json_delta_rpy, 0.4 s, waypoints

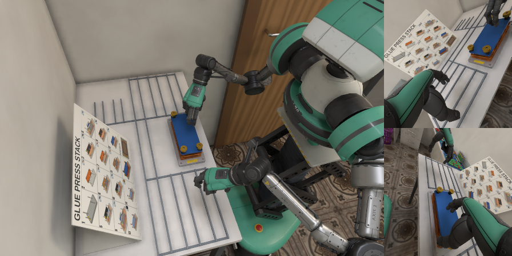R 402 -199 111, -1 0 -100, 60 80 0, 73, tips 15 5 124, 24 92 125, 6 93 125, -10 40 66, -21 39 60. L 430 127 117, -1 -1 -100, -89 46 1, 77, tips 15 -1 124, 23 -92 126, 6 -93 125, -10 -40 66, -21 -39 60. Base. Camera 654 490 948, -20 -59 -78, -97 25 6

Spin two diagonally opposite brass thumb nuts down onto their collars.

{"right": {"position": {"x": 70.8, "y": -44.2, "z": -5.5}, "rotation": {"roll": 0.0, "pitch": -0.7, "yaw": 1.6}, "grip": 0.45, "thumb": {"thumb_x": 0.0, "thumb_y": 12.6, "thumb_z": 0.0}, "index": {"index_x": 0.0, "index_y": -18.3, "index_z": 0.1}, "middle": {"middle_x": 0.0, "middle_y": -18.5, "middle_z": 0.0}, "ring": {"ring_x": 0.0, "ring_y": 0.0, "ring_z": 0.1}, "little": {"little_x": 0.2, "little_y": 0.0, "little_z": 0.1}}, "left": {"position": {"x": -4.9, "y": -98.4, "z": -3.9}, "rotation": {"roll": -0.3, "pitch": -0.3, "yaw": -14.4}, "grip": 0.46, "thumb": {"thumb_x": -0.1, "thumb_y": -14.4, "thumb_z": 0.1}, "index": {"index_x": 0.0, "index_y": 14.4, "index_z": 0.0}, "middle": {"middle_x": 0.0, "middle_y": 15.7, "middle_z": 0.0}, "ring": {"ring_x": 0.0, "ring_y": 0.1, "ring_z": -0.1}, "little": {"little_x": 0.3, "little_y": 0.0, "little_z": 0.1}}, "base": {"forward": -0.2, "left": 0.1, "turn_left": 0.0}}
